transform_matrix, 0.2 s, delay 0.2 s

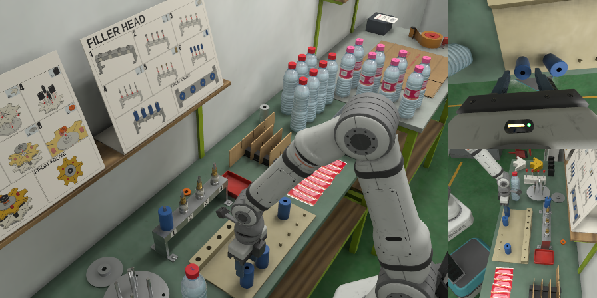R 340 -247 89, 0 0 -100, -79 -61 0, 53. Base. Camera 589 449 1084, -21 -75 -63, -96 27 -1
matrix: 0.609 -0.793 0.002 0.340 -0.793 -0.609 -0.003 -0.247 0.003 0.001 -1.000 0.089; gripper: 0.053
base: 0.000 0.000 0.000

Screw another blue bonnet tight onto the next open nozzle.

matrix: 0.609 -0.793 0.002 0.340 -0.793 -0.609 -0.003 -0.247 0.003 0.001 -1.000 0.059
